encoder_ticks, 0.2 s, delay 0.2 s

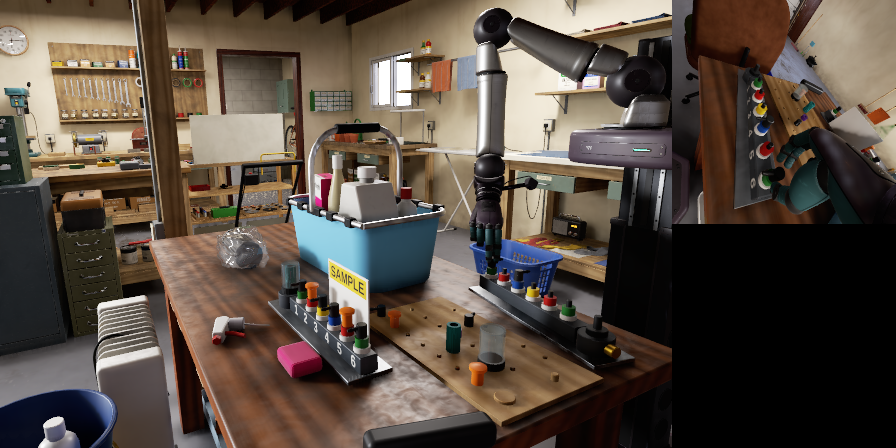R joints 55 65 7 117 -96 -32 0, 340 -132 98, 1 3 -100, 72 69 3, 27, tips 15 26 124, 23 69 125, 6 68 125, -10 41 61, -21 39 55. Torso joints 846. Base. Camera 1165 652 435, -44 -87 -22, -89 45 -3
2675,2787,2128,3378,959,1679,2044,27,15,26,124,23,69,125,6,68,125,-10,41,61,-21,39,55,846,0,0,2048

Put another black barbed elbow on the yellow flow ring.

2592,2730,2141,3372,888,1691,2155,26,15,26,124,24,68,125,6,67,125,-10,41,63,-21,39,58,845,0,0,2048
